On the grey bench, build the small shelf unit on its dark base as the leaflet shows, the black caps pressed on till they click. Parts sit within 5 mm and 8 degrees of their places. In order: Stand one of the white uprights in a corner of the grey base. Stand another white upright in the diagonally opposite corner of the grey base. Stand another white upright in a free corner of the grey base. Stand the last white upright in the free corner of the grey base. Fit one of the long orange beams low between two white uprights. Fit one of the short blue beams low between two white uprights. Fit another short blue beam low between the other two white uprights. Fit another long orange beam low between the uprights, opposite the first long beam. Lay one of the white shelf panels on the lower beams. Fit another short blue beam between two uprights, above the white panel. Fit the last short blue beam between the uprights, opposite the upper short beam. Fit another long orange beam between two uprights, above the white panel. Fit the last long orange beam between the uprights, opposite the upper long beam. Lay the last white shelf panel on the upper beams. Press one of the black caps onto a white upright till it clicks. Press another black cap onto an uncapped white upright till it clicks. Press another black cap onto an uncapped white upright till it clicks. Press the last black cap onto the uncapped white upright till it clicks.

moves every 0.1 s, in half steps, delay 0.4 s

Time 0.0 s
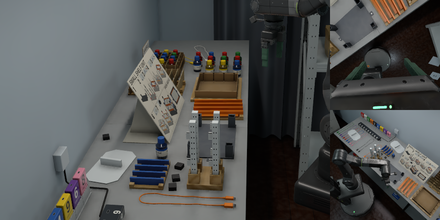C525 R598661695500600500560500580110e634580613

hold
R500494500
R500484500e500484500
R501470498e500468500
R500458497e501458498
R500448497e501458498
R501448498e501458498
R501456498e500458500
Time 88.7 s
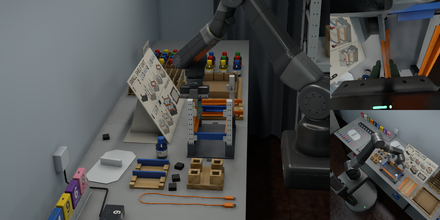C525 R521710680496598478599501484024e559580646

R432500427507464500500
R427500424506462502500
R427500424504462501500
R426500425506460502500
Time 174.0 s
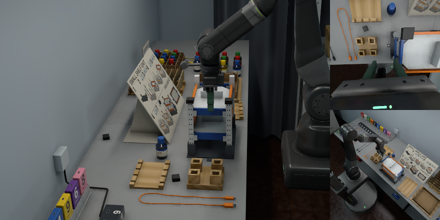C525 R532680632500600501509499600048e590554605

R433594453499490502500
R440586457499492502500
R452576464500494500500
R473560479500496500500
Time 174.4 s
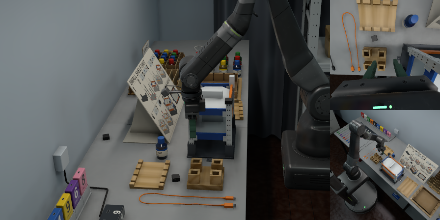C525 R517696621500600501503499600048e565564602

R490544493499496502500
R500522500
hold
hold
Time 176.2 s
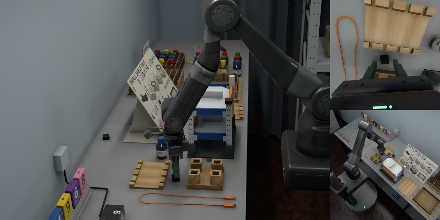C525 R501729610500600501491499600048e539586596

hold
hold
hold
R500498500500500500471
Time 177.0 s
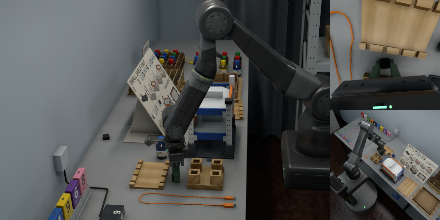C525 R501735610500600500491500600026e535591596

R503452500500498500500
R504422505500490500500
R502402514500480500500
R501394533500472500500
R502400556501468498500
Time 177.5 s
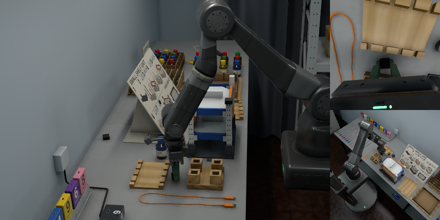C525 R501731610500600500490500600026e536589596

R502414577501466498500
R502426590500466500500
R503440600500466500500
R505448607500466500500
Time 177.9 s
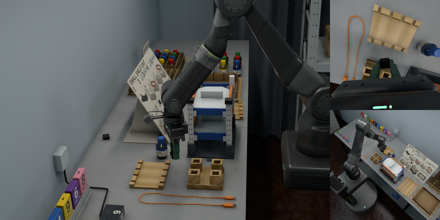C525 R501711615499600500474500597026e548576598

R503454610500466500500
R502456612503466500500
R505458611503466500500
R507458611502466501500
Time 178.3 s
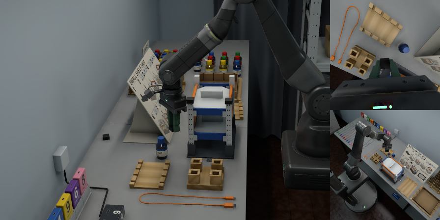C525 R501696635500600500450500587026e558569608

R513458610500466500500
R517458608501466498500
R526456605503466500500
R538456603502466501500
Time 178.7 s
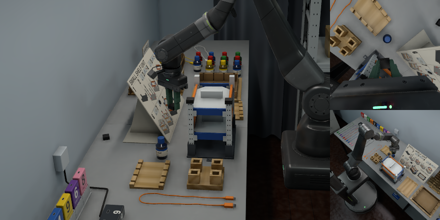C525 R502686660500600500430500571026e562568619

R552456596500466500500
R561460590500466500500
R570460581502466501500
R573464574502470501500
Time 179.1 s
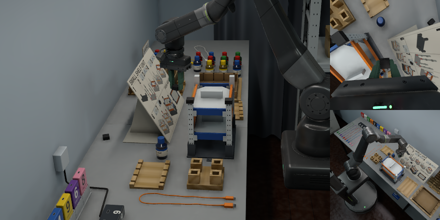C525 R506677683500600500414500551026e565569630

R557478555501476498500
R535498534501482498500
R517518514501490498500
R506528502500496500500
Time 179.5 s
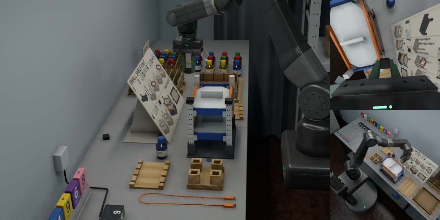C525 R520669703499600500404499528026e572568638

R502520497500498500500
R502506497
hold
hold
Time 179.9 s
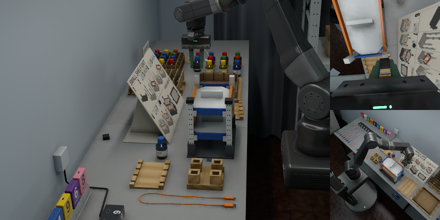C525 R527670710500600500401500517026e575569642

hold
hold
R502498494
hold
R501496496
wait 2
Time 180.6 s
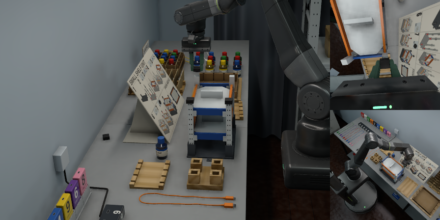C525 R527672710500600500401500516026e574569643

hold
hold
hold
hold
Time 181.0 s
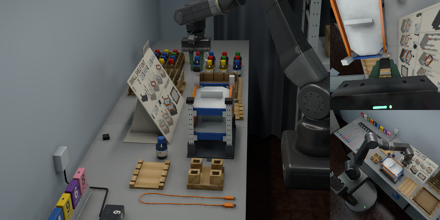C525 R526672709500600500401500516026e574569643

hold
R501512498
R502524501502500501500
R500526503
R503520500
R502516497
R502512497
hold
R501500498
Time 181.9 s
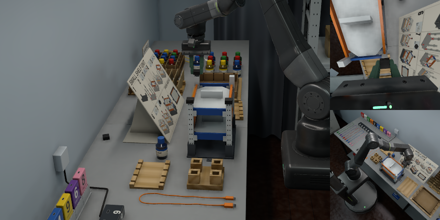C525 R526676710500600500401500516026e573571644

hold
hold
R502508497
R502520497
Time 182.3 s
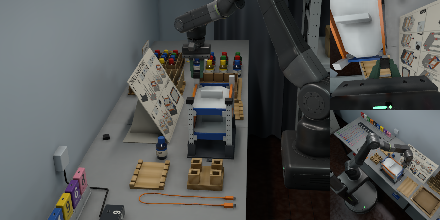C525 R526679710500600500401500516026e572572645

R502526497
R501532498
R501534498
R501532498
R501518498
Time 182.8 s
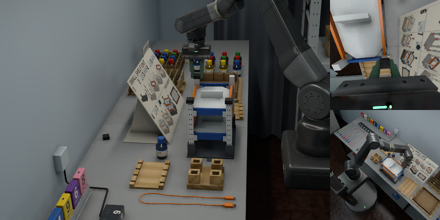C525 R526679710499600500401499516026e571572645

R501504498
R501500498
hold
hold
R501500498500500500516
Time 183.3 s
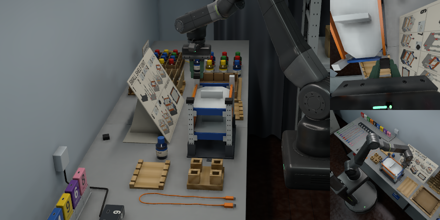C525 R526679710499600501401499516026e571572645

hold
hold
hold
R502488497
R502468497
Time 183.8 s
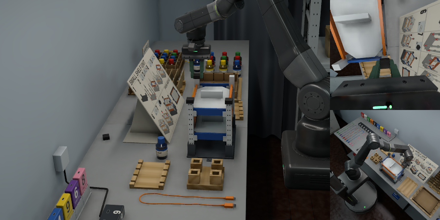C525 R526679710500600500401500516026e571572645

R500454493503500500516
R493450485504498501500
R478458465508496499500
R461474438517492497500
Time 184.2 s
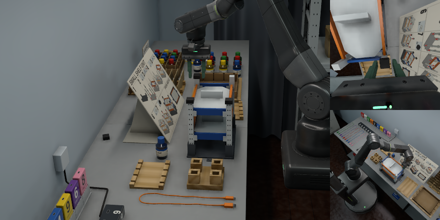C525 R526679710500600500401500516042e572572645

R446488417521490498500
R437492409524488497500
R437496406524488497500
R437498406524488500500
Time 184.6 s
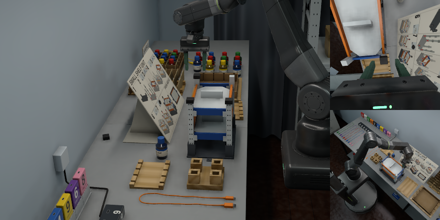C525 R525670708500600502401499515058e574568639

R436496408524488500500
R434496407524488500500
R428506415524488500500
R420516426523488502500
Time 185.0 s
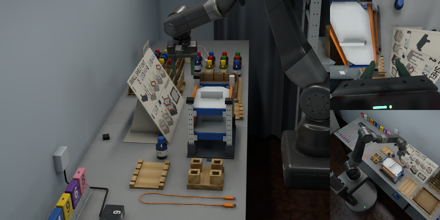C525 R511668688501598521400500506058e572564625

R410528441523490502500
R404542459522490503500
R401554481518490503500
R401564501515492503500
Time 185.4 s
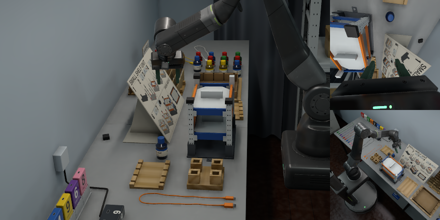C525 R496668669499592539400500497058e566565613

R405570516515492503500
R407572524513494502500
R408572530510494503500
R409574536510494503500
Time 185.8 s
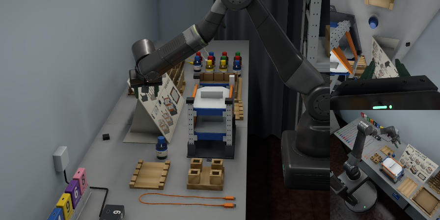C525 R475677659495585553401500490058e550575608

R417574541510494503500
R430574551509496504500
R446570562508496503500
R465566571
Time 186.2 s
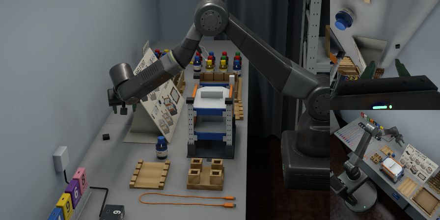C525 R453692663491579560401500485058e532595609

R480560577502498501500
R491556582
R497546574
R498534555
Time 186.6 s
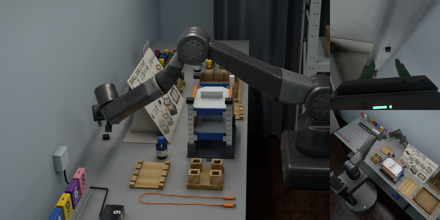C525 R438707671488575565402500482058e520617614

R500520532
R502508514
hold
hold
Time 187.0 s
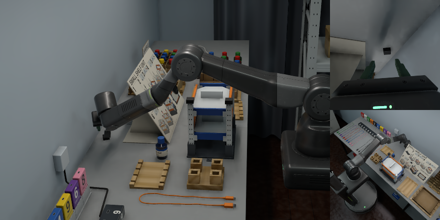C525 R434721689488574566402500481058e516633623

hold
hold
hold
R500514500
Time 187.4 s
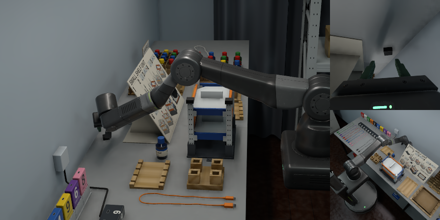C525 R433724693487574566402500481058e516637626

R500530500500498500500
R500540500
R500534500500498500460
R501522498500498500460
R503506500500498500460
R503500500500500500460
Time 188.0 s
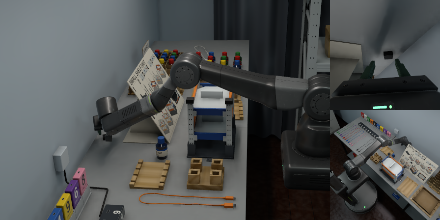C525 R433728694487574566402500480058e515640626

R503498500500500500466
R501498498
hold
hold
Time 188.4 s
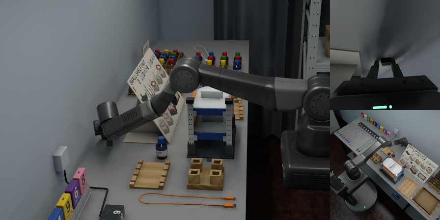C525 R433733694486574565402500479026e515644626

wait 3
R503498500
hold
hold
R504480498
R504460491
R505442465
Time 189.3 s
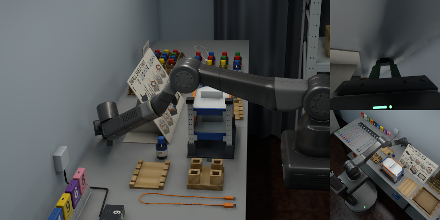C525 R433733694486574565402500479026e515644626

R511436436
R520426416500502500500
R529420410500504500500
R545414419500506500500
R561410435500510500500
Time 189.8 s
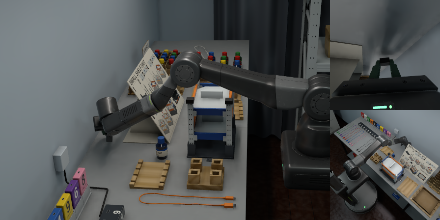C525 R434726691486574565402500479026e516636624

R578408455500514500500
R588410469498516499500
R593412480498516499500
R593414483500518500500
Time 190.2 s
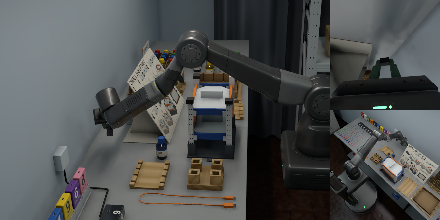C525 R439709673487574566402500481026e521615614

R597416488501522498500
R601420493500524497500
R604428502498530499500
R607438512500536500500
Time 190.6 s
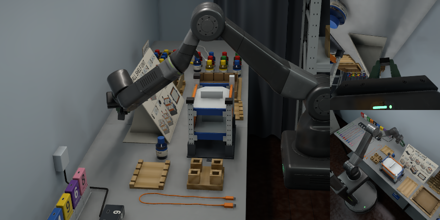C525 R457690665494574567400499491026e533593609

R607452525500542500500
R606464534501548498500
R602478543500552497500
R597488549498554499500
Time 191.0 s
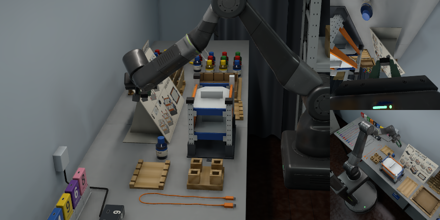C525 R478673663505574567400500509026e548577607

R595496553500554500500
R593498552501554498500
R592498550501554498500
R590500549500556500500
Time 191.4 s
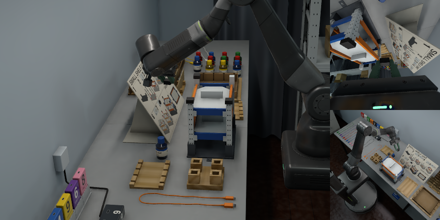C525 R501665669527574561409500541026e557570610

R590500549500554500500
R589498548500554500500
R589498548500554500500
R587500547500554500500
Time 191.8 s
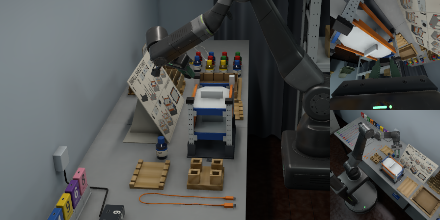C525 R521664680549574546432500574026e559570619

R585500546500552500500
R582498546500550500500
R573502539501546498500
R557510531501538498500
